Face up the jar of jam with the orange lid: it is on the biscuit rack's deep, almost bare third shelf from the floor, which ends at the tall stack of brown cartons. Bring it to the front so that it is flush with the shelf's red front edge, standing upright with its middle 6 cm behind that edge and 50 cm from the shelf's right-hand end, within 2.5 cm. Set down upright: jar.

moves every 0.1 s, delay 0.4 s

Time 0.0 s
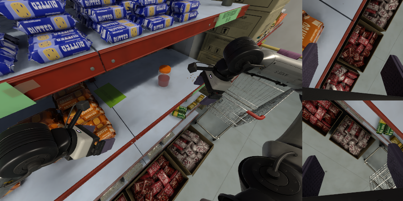C550 R551583327479597512498488599094e637560304 L453596283532585542588490453094e389588207

hold
R499505504501503500500
R497513511501507500500
R496523519502511500500
R494531525503515501500
R493535530503517501500
R492536533504517502500
R491533537504517502500
R490529540504517502500
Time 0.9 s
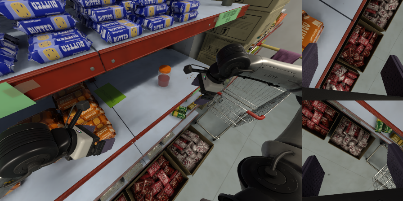C550 R549590333481597516510485598094e636561306 L453596283532585542588490453094e389588207

R489523544504517503500
R489516547505517503500
R488509549505517503500
R487504550505517504500
R487500551505517504500
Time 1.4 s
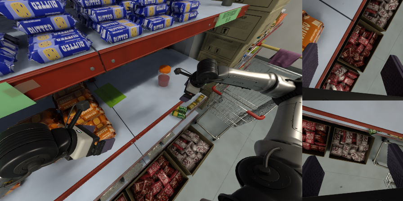C550 R544608352484595528541481589094e630570314 L453596283532585542588490453094e389588207

R488499551505516504500
R488498551505516505500
R488499551504516506500
R487499550502515507500
R487498549500515507500
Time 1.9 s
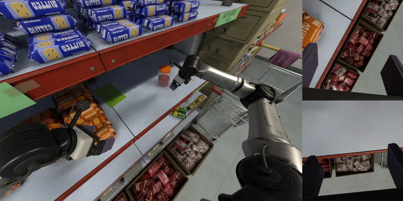C550 R537611379488591539568478570094e616587325 L453596283532585542588490453094e389588207

R487498550499515507500
R487499550499514507500
R487499546500514507500
R489498541500515507500
R492498532499513507500
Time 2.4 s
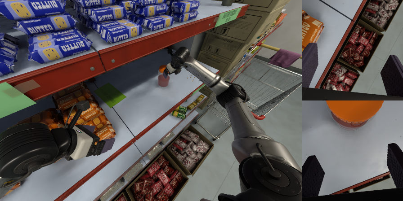C550 R530611405490589544587486547094e596597334 L453596283532585542588490453094e389588207

R494499523500510505500
R497499513500506503500
hold
hold
R500500500
